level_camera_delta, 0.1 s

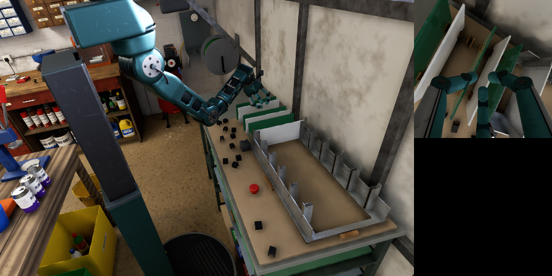R 203 600 1122, 46 88 7, 18 -1 -98, 22, tips 0 -20 153, 16 9 152, -16 9 152. Base. Camera 766, -8 57 82, 99 14 0

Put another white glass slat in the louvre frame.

R489508551502499495501i500500500m500500500 B500500500
